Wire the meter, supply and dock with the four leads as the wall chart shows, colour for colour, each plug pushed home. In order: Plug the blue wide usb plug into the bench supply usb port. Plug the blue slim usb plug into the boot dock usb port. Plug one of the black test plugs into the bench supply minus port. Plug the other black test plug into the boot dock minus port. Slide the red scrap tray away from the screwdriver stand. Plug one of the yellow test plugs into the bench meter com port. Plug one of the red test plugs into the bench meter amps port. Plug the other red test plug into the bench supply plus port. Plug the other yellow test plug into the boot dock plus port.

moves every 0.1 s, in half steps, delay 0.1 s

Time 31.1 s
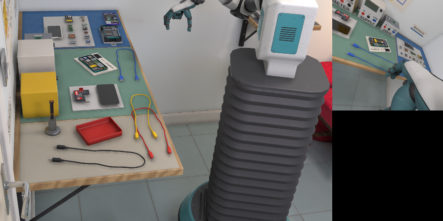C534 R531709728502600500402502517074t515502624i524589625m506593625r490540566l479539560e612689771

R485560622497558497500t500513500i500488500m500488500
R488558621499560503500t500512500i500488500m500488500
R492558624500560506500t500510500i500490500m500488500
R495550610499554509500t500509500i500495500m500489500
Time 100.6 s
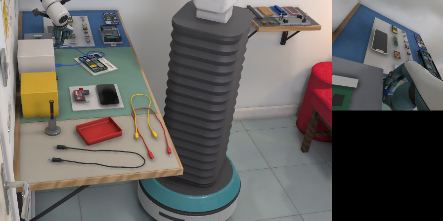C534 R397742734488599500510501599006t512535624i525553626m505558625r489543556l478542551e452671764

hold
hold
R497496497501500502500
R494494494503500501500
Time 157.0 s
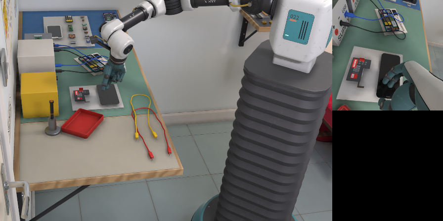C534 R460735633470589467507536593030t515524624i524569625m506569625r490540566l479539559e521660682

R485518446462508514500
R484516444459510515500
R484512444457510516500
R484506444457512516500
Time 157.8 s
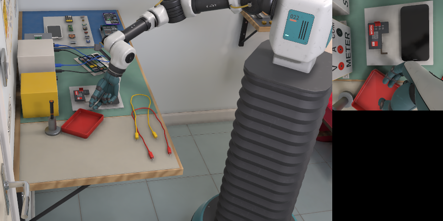C534 R452739610448551432506582557030t515524624i524569625m506569625r490540566l479539559e524669683

R479480459446520515500
R481476464446520515500
R481470471444522516500
R482466481443522514500
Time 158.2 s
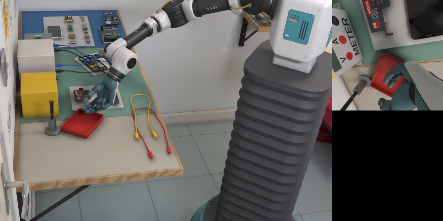C534 R447735601435519427503597522030t515524624i524569625m506569625r490540566l479539559e527674683

R483462489443524514500
R484458497443524514500
R485454505442526517500
R489454517442526517500
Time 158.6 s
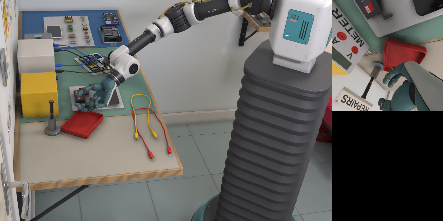C534 R441727599423485438494598484030t515524624i524569625m506569625r490540566l479539559e530679684

R495454527442526517500
R500452536443526518500
R501454544441526519500
R502452552438528518500
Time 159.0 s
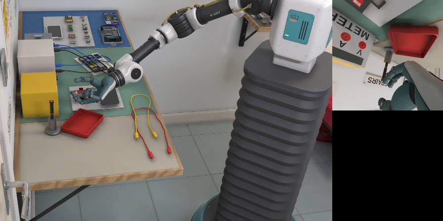C534 R438718606417456464478583449030t515524624i524569625m506569625r490540566l479539559e534684684

R504452558434528517500
R508454565432528518500
R512458570432528518500
R514460576430530517500
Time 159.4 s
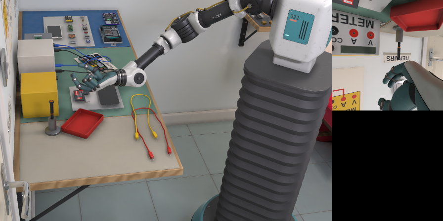C534 R438709619420440504458551425030t515524624i524569625m506569625r490540566l479539559e538689684

R511464577415534511500
R502470565402534505500
R495480546397532499500
R493496528402528493500
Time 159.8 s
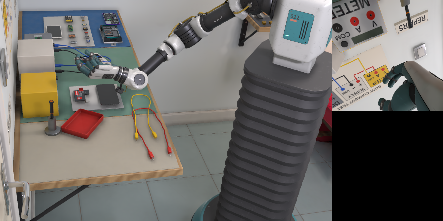C534 R440703637431452554438502422030t515524624i524569625m506569625r490540566l479539559e541694681

R497510514405524490500
R498522501409522488500
R502528487412520487500
R504532475416520486500
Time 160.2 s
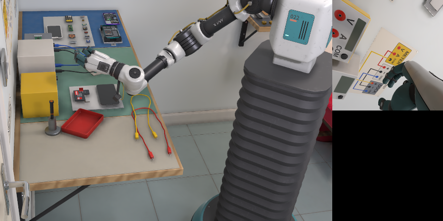C534 R439707642442502581424462447030t515524624i524569625m506569625r490540566l479539559e541698672

R508534463422518485500
R512536455429518485500
R515534448433518484500
R518530443436516483500
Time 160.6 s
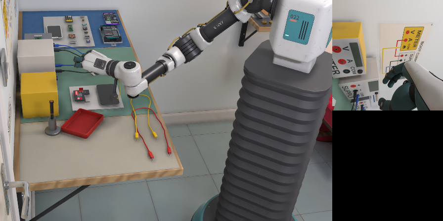C534 R441717636455551573415451482030t515524624i524569625m506569625r490540566l479539559e540701662

R520526438440514481500
R523524434445512482500
R525518434449512482500
R525514434453512483500
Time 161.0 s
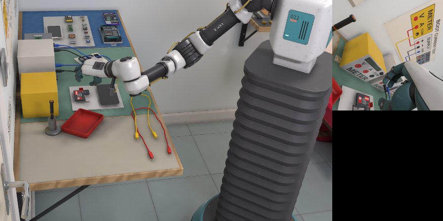C534 R445724622470582548409461511030t515524624i524569625m506569625r490540566l479539559e539702653

R523508434458510483500
R524506438462508484500
R523502441467506484500
R523498445471506485500
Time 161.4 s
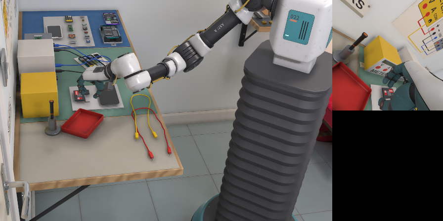C534 R450728608484596523406477527030t515524624i524569625m506569625r490540566l479539559e539701646

R523496451474506486500
R521496458479504488500
R517494464481502490500
R515494471485502493500
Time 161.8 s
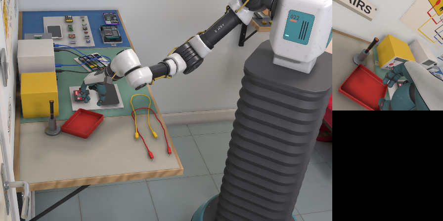C534 R454728597494600506406492533030t515524624i524569625m506569625r490540566l479539559e539701641

R513494478489502493500
R510496486494502496500
R505496492495500498500
hold
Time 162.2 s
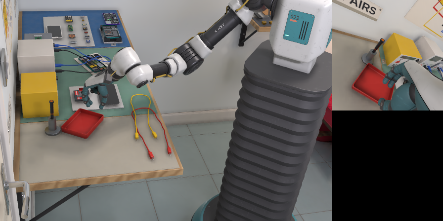C534 R457728592499600498406499535030t515524624i524569625m506569625r490540566l479539559e538700639

R503496501500500500500
R503494501
hold
hold
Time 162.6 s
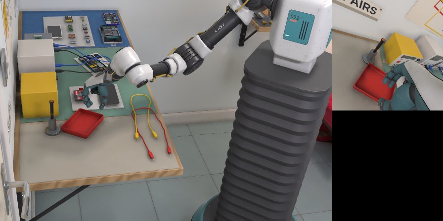C534 R457728592499600497406500535030t515524624i524569625m506569625r490540566l479539559e538700639

hold
R503522501
R502548499
R504560501
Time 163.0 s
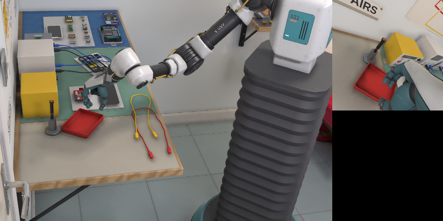C534 R457731592499600497406500535030t515524624i524569625m506569625r490540566l479539559e539700638

R503546501
R503524501
R503508501
hold
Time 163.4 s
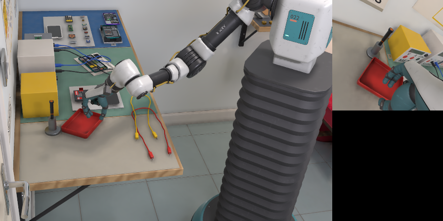C534 R457739592499600497406500535030t515524624i524569625m506569625r490540566l479539559e541703638

hold
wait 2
R501516504
R499536504t501501500m500499500
R499546504t501505499i500498500m500497499r500500499l500500499
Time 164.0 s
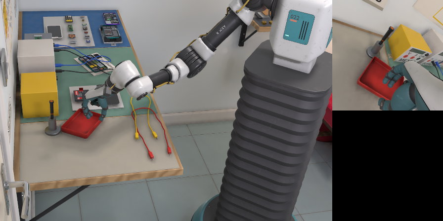C534 R457742592499600497406500535030t515524624i524569625m506569625r490540566l479539559e542703638

R501540502t500504500i500496500m500496500r500500501l500499500
R503530501t500503500i500499500m500498500r499500500
R504522501i500498500m500499500r500500501l500500501
R503510501t500502500i500498500m500498500r500500499l500501500
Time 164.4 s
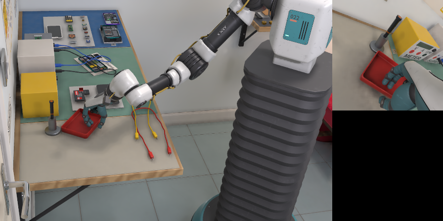C534 R456750593499600497406500535024t515528624i524567625m506566625r490540566l479539559e543704637

Rt500499500i500501500m501500500r500501500
Rt500503500i500499500m500498500r500500499l500500499
Rt500504500i500496500m500495500r500500501l500499500
Rt500504500
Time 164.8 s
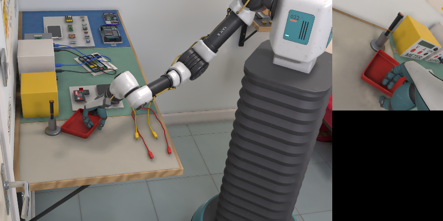C534 R456751593499600497406500535021t515529624i524566625m507565625r490540566l479539559e544704637

Rt500503500i500495500m500495500
Rt500503500i500495500m500495500
Rt500503500i500495500m500495500
Rt500503500i500495500m500495500
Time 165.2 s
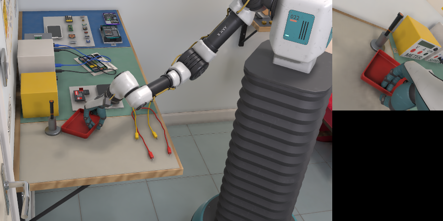C534 R456751593499600497406500535010t515534624i524559625m506558625r490540566l478539559e544704637

Rt500503500i500495500m500495500
Rt500503500i500495500m500495500
Rt500504500i500495500
Rt499500500i500498500m500499500
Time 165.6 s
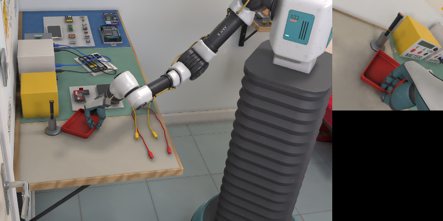C534 R456751593499600497406500535002t515536624i524553626m507552626r490540566l478539559e544704637

Rt500504499i499498499m500498499r500500499
Rt501509497i498497498m499496497r500500497l501501498
R504496499500502500500t501512496i498496498m499495497
R508496493500510500500t501511496r500500497l501501497
R514496484499518503500i499495498m500494497r500500497
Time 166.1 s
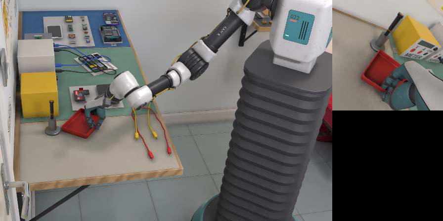C534 R457751593499600497407500536000t515538624i523552625m506552625r490540564l479540558e544704637

R519496476501526502500r500500497l500500498
R521494471500530500500r500500497l500500498
R523494468500534500500r500500497l500500498
R523496468500536500500
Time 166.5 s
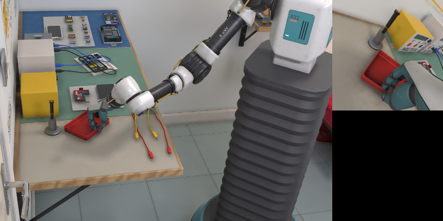C534 R460751588498600497415500552000t515538624i523552625m507552625r490540560l479540555e545704629

R525498468500538500500r500501497l500501498
R525496468500538500500
R523494470500536500500
R521494471500532500500r499501499l500501498
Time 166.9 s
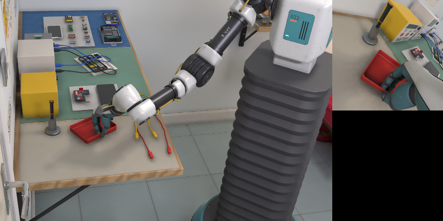C534 R464751581497600497431500572000t515538624i523552625m507552625r490541558l479541553e547699616

R519494476500528500500
R519496481500524500500
R513496489500514500500i500496499r500501499
R507496495
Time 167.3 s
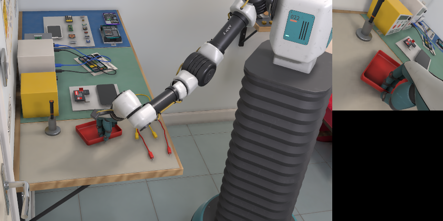C534 R467751576497600498446500584000t515538624i523552625m507552625r490542557l478542551e546693606

hold
hold
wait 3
R503494503
hold
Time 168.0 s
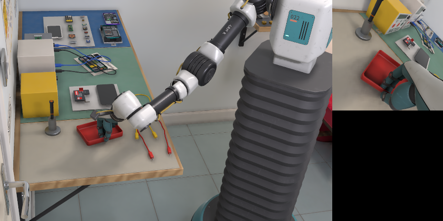C534 R467751576497600498446500584000t516538624i524552625m507552625r490542556l478542551e546691605

R503496503
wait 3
Rt500505498i499498499m499497498
Rt499500500i500499500m500499500
Rt500498500i500502500m500502500
Rt500496500i500505500m501505500
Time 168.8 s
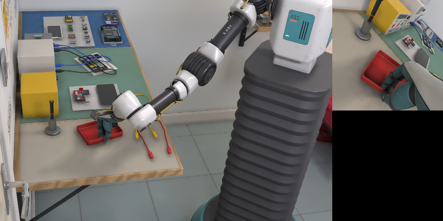C534 R467751576497600498446500584000t515537624i524552625m506552625r490542556l478542551e546692605

Rt500490500i500513500m500514500r500499502l500499501
Rt500487500i500516500m500515500r500497503l501497503
Rt500492500i500511500r500499506l501498505
Rr500499504
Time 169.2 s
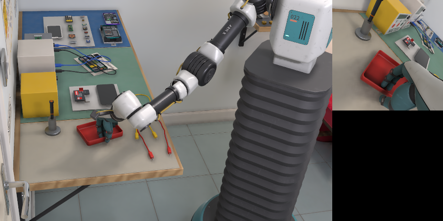C534 R467751576497600498446500584021t515528624i524563625m507564625r490541558l478540552e546692605

Rr500500503l500500502
Rr500500502l500500502
Rr500500502
Rr500500502
Rr500500502l500500502
Rr500500502
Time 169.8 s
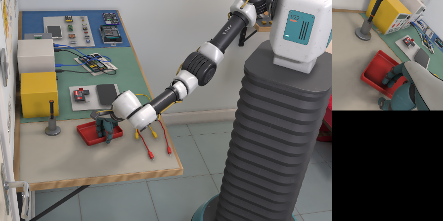C534 R467751576497600498446500584029t515525624i524568625m507569625r490540564l478539558e546692605

Rr500500502
Rl501500501
R503490503498498501500t500501500i500499500m499499500
R505478502496494501500t500505499i499497499m499497499r500500499l501500499
R506462504495488504500t500501500i500499500m500499500r500501500l500500501
R508446505495480504500t500504500i499498500m500498500r500500499l500500499
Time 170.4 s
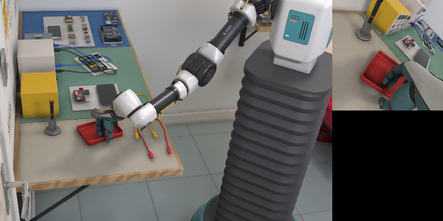C534 R467750576497600497445501583026t515526624i524567625m506568625r490540566l479539559e547693607

R517442507495472504500t500500501i500500501r500500501l500500501
R529448511497464503500t500502500i500499500r500500499
R540460516499458503500t500499500m500501500r500500501
R547468519501452502500m500500501
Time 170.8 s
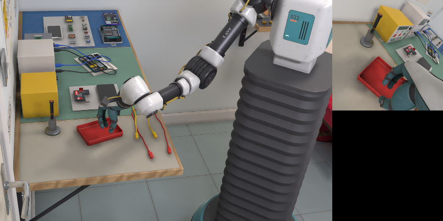C534 R470740577495600493431502572023t515528624i523566626m506566625r490540566l479539559e550702617

R557474522501446504500
R566480523502442506500
R573490527502440506500
R578502527501440504500
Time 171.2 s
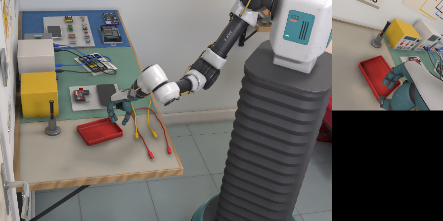C534 R481735582495600492410499543023t515527624i524566625m506566626r490540566l479539560e556711634

R571520526501446502500
R548534517498462501500
R527532509497476499500
R510518503
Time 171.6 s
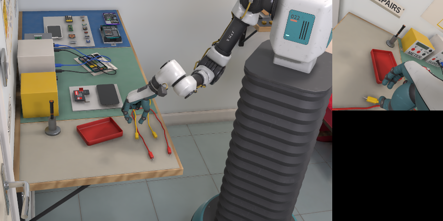C534 R494739587496600491400497508023t515527624i524566625m506566626r490540566l479539560e564716652

R502502499
hold
hold
hold
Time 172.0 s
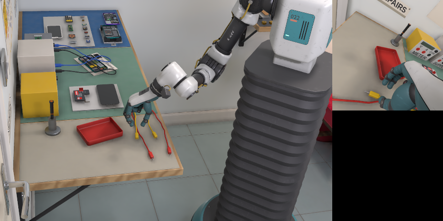C534 R495741587497599490400497503023t515527624i524566625m506566626r490540566l479539560e564716656

hold
R501498497
R499500496
hold
hold
